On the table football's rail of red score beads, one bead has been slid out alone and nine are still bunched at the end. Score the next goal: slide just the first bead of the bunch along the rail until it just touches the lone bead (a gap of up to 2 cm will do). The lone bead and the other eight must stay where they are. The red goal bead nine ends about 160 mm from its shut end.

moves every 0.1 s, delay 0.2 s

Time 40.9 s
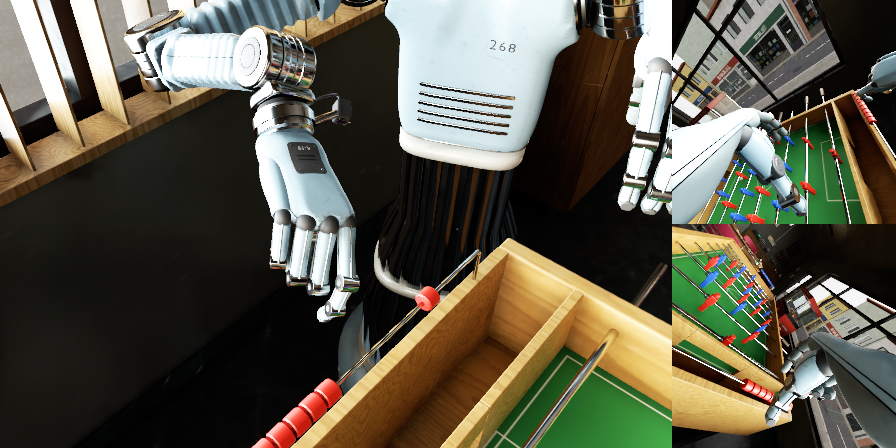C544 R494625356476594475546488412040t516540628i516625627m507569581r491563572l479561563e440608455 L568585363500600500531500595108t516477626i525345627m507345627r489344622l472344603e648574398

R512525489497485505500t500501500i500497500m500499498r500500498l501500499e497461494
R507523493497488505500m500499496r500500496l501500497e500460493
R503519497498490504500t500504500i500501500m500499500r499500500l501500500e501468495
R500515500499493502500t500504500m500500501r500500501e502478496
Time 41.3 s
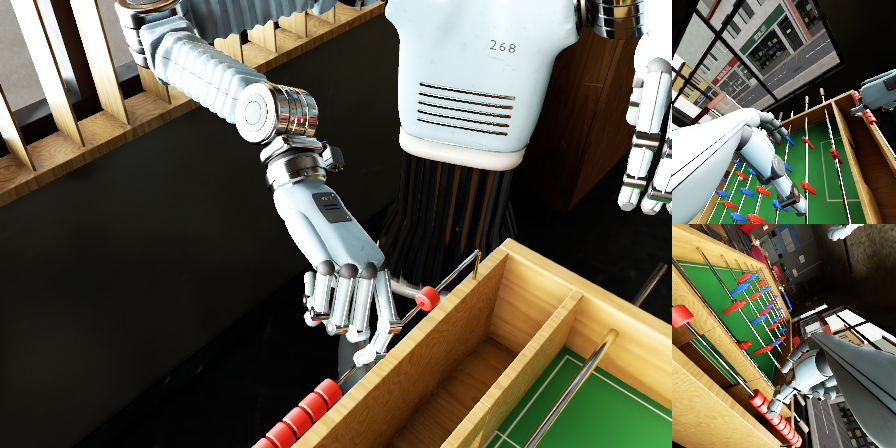C544 R501636349473590464566490426034t516546628i516624627m507569581r491563571l480561562e440597451 L568585363500600500531500595108t516477626i525345627m507345627r489344622l472344603e648574398

R499509501499496501500e502488497
Rt500504500e500495500
Rt499500500i500498500
Rt499501500i500497500m500499497r499500497l500500498
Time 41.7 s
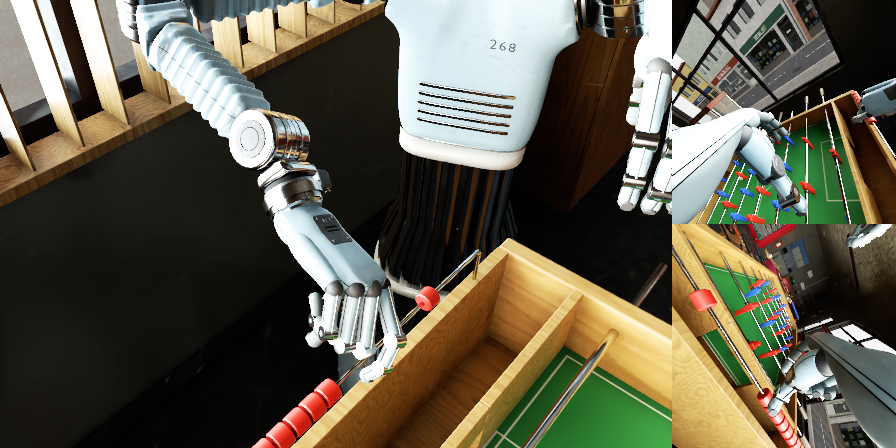C544 R501641348474588460573491432032t516549628i516625627m507569582r491563572l480561562e441587449 L568585363500600500531500595108t516477626i525345627m507345627r489344622l472344603e648574398

R499500499t499508499i500495500m500499500r499500500l500500501
R497509496t500511499i500488500
R495518493t500512499i500488500l501500501e504503493
R493521491t500512499i500488500e504500493
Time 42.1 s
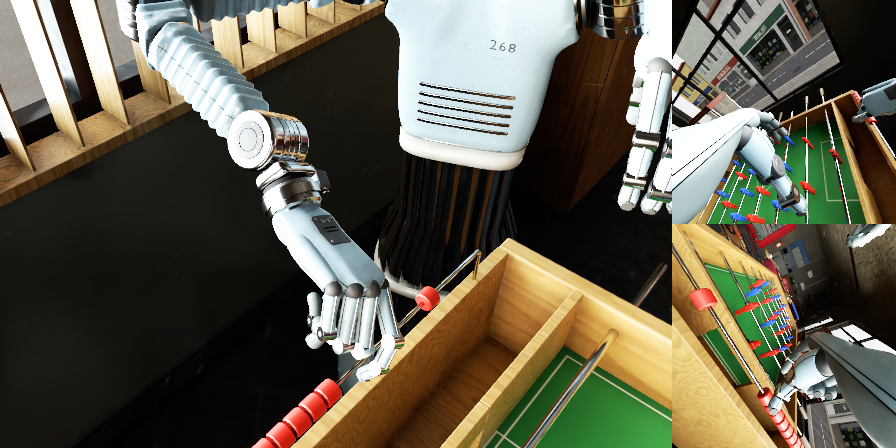C544 R501642348474588460573491432026t516553628i516621627m507569581r490563571l479561562e441586449 L568585363500600500531500595108t516477626i525345627m507345627r489344622l472344603e648574398

R494517492t499511501i500495500l501500500e504501493
R496512496t499512499i500495500e503501495
R498506498t499507500i500496500e502498497 L500499501
R499502499t499499498i501494499m501500497r500500497l501500498
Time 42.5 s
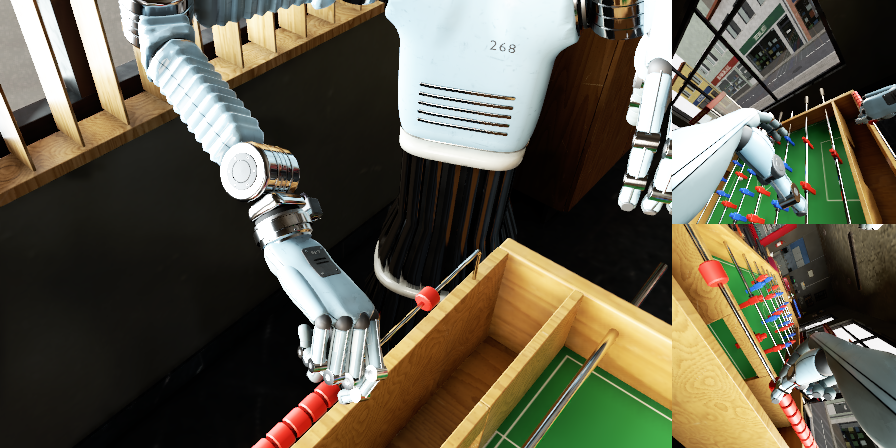C544 R498649345474588460573491432008t517565627i516609627m507569582r490563572l479561563e442587446 L568585363500600500531500595108t516477626i525345627m507345627r489344622l472344603e648574398

Rt499503498i501490498m501499496r500500496l501500497
Rt499508497i502485497l501500496
R501501501t500512498i503484497m500499496r500500496l501500496
R507501509m500499496r500500496
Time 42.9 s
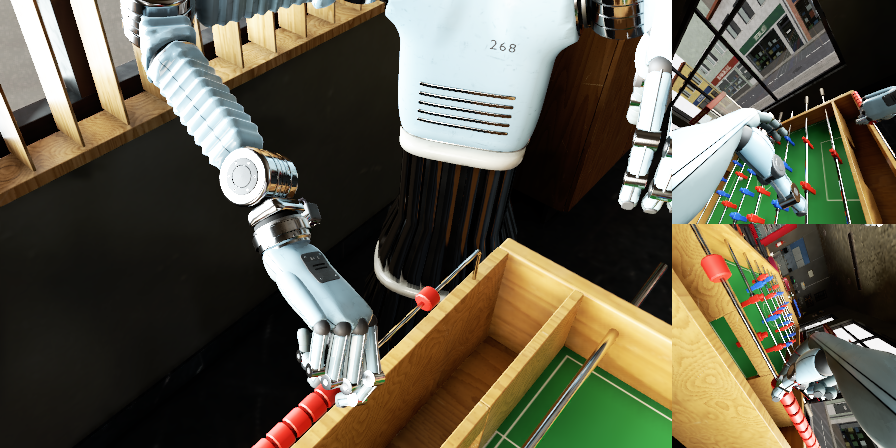C544 R498651344474588460573491433003t517568627i516606627m507569580r490562569l479561560e443587445 L568585363500600500531500595108t516477626i525345627m507345627r489344622l472344603e648574398

R516501519t500513498i503484497r500500496l501500497
R525502529r500500496l501500497
R532502536t499511497m501499496r500500496l500500497e495518510
R535502539
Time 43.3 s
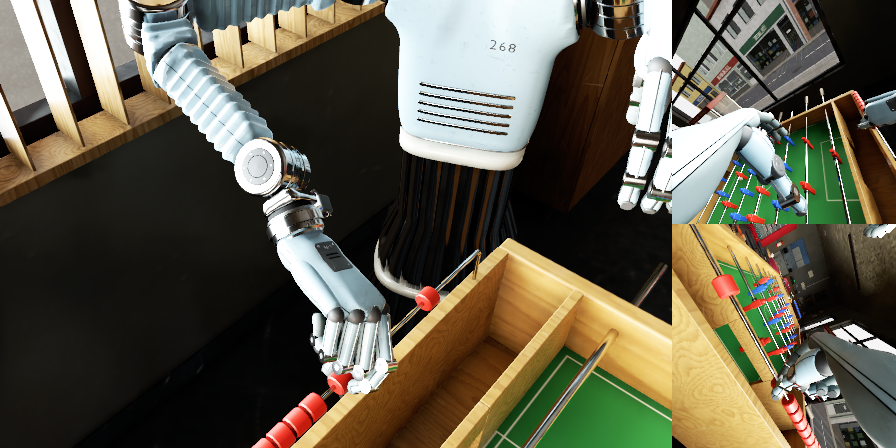C544 R503651350474588460573491432000t518570627i517606627m506567580r491562565l479561556e442590447 L568585363500600500531500595108t516477626i525345627m507345627r489344622l472344603e648574398

R535501539t499508497i501487497m501499496r499500497l500500497
R530501535t499505498i501491499m501499496r499501497l500501497e503521501
R524501528501500500500t499504498i500494500m501499496
R516500519t499503498i500495500m501499496r500502498
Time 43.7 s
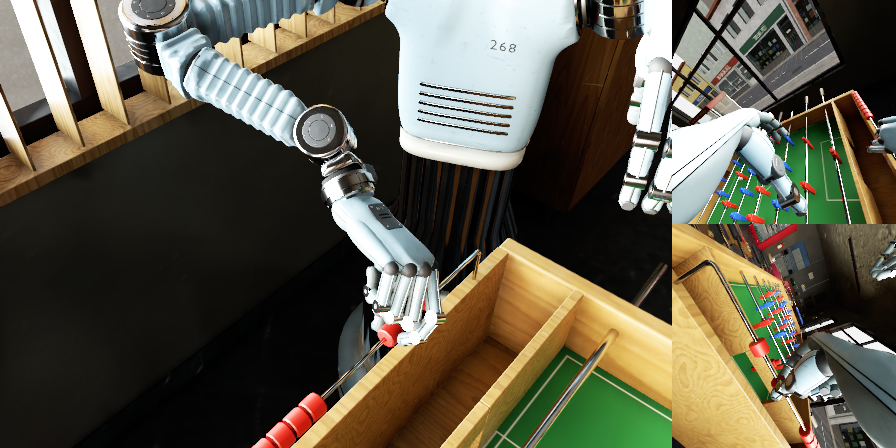C544 R518651366474588460573491432000t518569628i517605627m507566576r491562561l479562553e440598450 L568585363500600500531500595108t516477626i525345627m507345627r489344622l472344603e648574398

R509500512t499502498i500496500m500499496r500502499l501500500
R504500507t499502499i500497500m500501497r500502501l501499502
Rt500501499m500502499r500501504l501499503
Ri500497500m500502502r500500505l501499504
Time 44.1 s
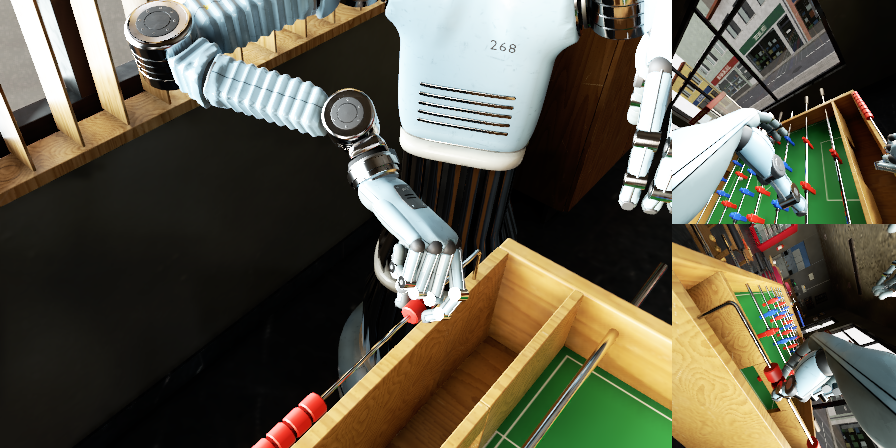C544 R525651373474588460573491432001t517568627i516606627m507565572r491563559l478562552e441603450 L568585363500600500531500595108t516477626i525345627m507345627r489344622l472344603e648574398

Rm500502504r500499505l501499504
Rt498491502i500498500m500501503r500500503l501500502
Rt499498502i500499500m500500499r500500499l500500499
R499500500t500501500i500501500m500499497
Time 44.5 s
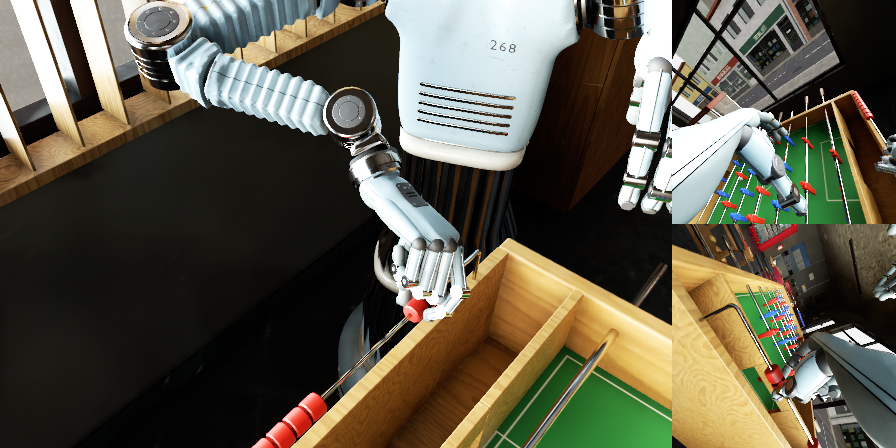C544 R525651373474588460573491432003t516568626i516606628m507568574r491563564l479561557e442604450 L568585363500600500531500595108t516477626i525345627m507345627r489344622l472344603e648574398

R499499500t501502498i500503500r500500497l500500498
R499498501t501500500i500505500
R499490501t500492499i500515499m500499501r500500503l501500502
R498481501t499487500i501522499m500497507r499500503l501499504
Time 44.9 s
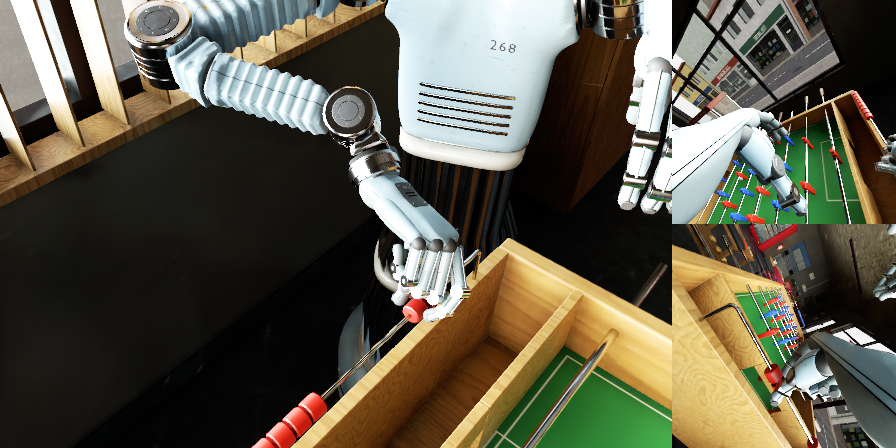C544 R525651373474588460573491432012t517561628i516609628m507571571r491563562l479561555e442603449 L568585363500600500531500595108t516477626i525345627m507345627r489344622l472344603e648574398

R497470501i500516499l501499504
R495460501t498494500i500507500m500499505r499500503l501499504
R488458500l501500503
R482463500t499501500m501501503r500500503
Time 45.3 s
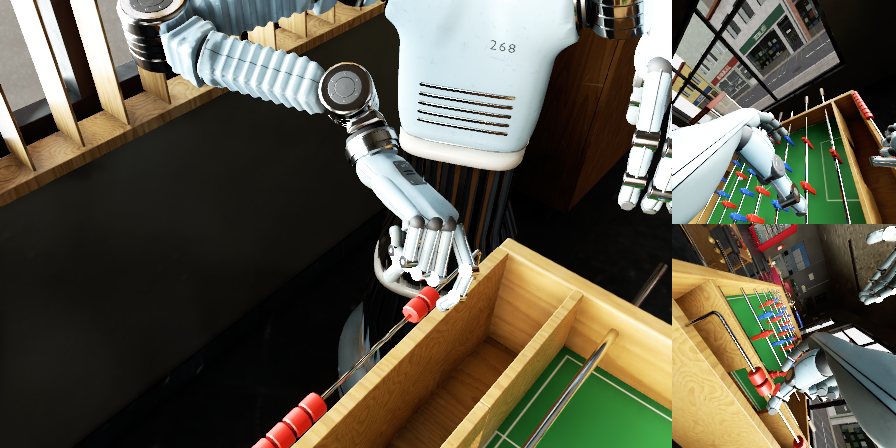C544 R524643374474588460573491432032t518550628i516628627m507569575r491563565l479560558e440597450 L568585363500600500531500595108t516477626i525345627m507345627r489344622l472344603e648574398

R481472500r500500503l501501502
R484482499
R491491499m500500503r500500503
Rl501500501
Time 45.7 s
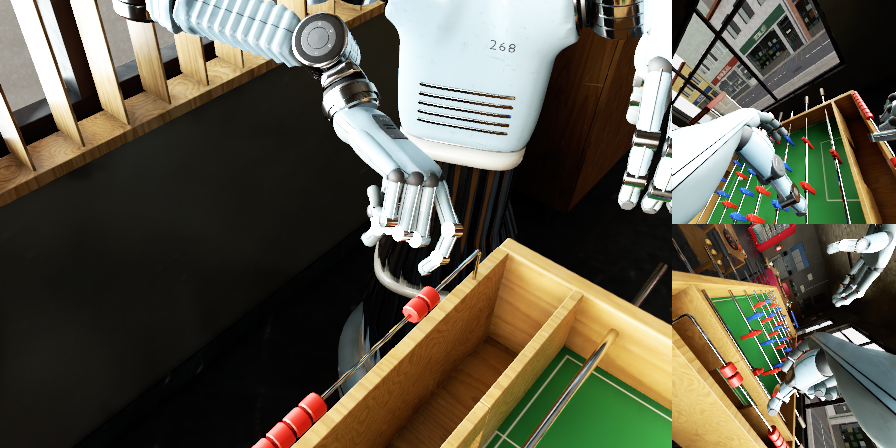C544 R517627374474588460573491432034t517549628i516629627m507570577r490563568l479560561e437582456 L568585363500600500531500595108t516477626i525345627m507345627r489344622l472344603e648574398

R499500500
hold
hold
hold
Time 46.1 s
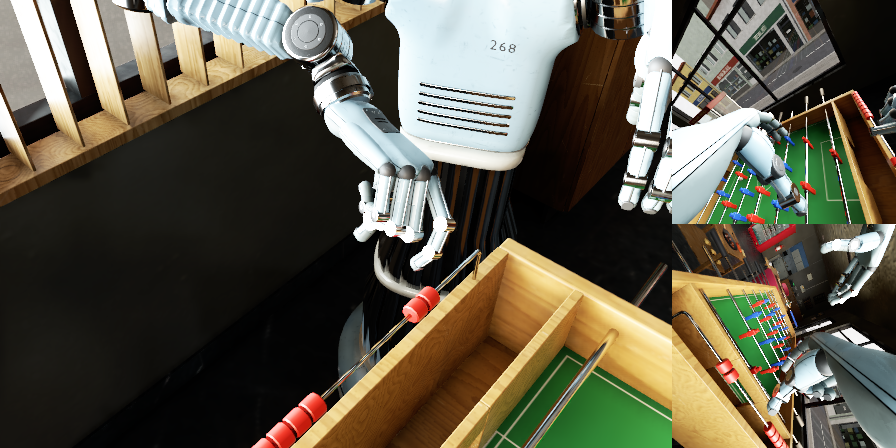C544 R515625373474588460573491432034t517549628i516629627m507570578r491563571l479560563e437580459 L568585363500600500531500595108t516477626i525345627m507345627r489344622l472344603e648574398

hold
hold
hold
hold
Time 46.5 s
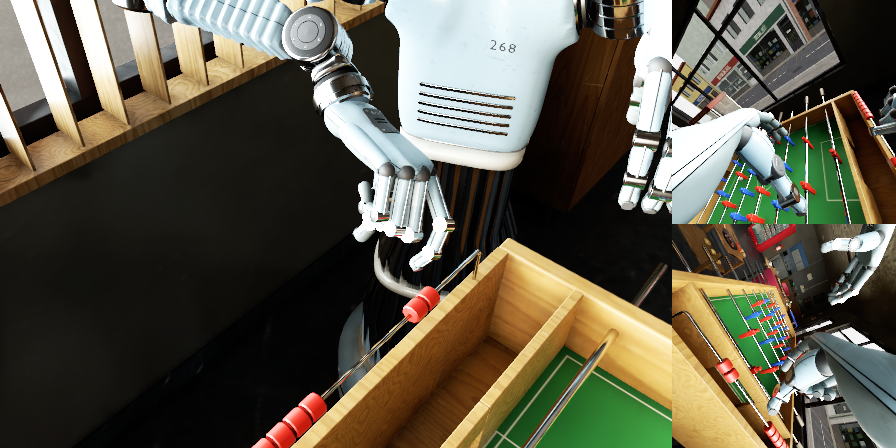C544 R515625373474588460573491432034t517549628i516629627m507570578r491563571l479560563e437580459 L568585363500600500531500595108t516477626i525345627m507345627r489344622l472344603e648574398

hold
hold
hold
hold
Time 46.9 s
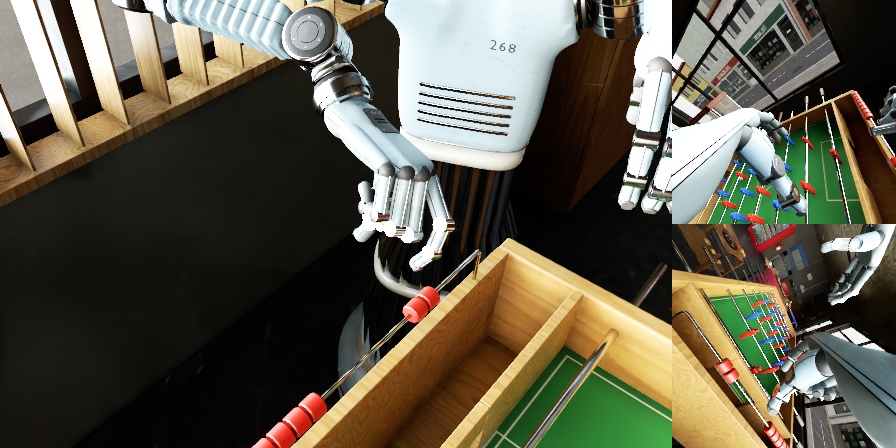C544 R515625373474588460573491432034t517549628i516629627m507570578r491563571l479560563e437580459 L568585363500600500531500595108t516477626i525345627m507345627r489344622l472344603e648574398

hold
hold
hold
hold
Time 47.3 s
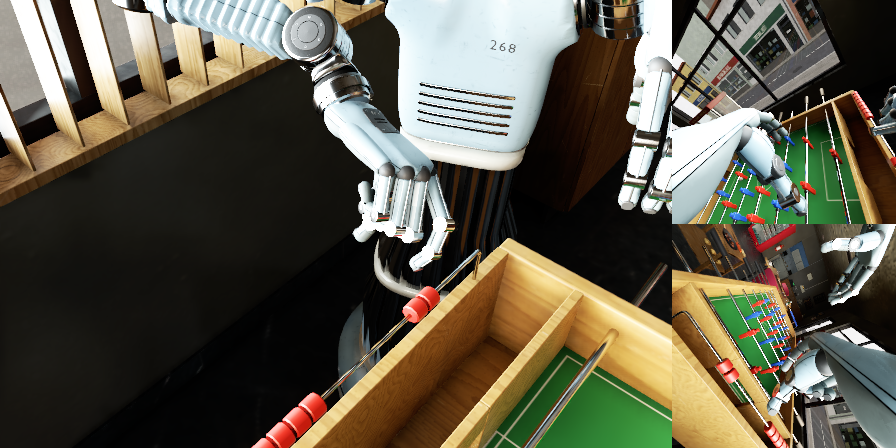C544 R515625373474588460573491432034t517549628i516629627m507570578r491563571l479560563e437580459 L568585363500600500531500595108t516477626i525345627m507345627r489344622l472344603e648574398

done
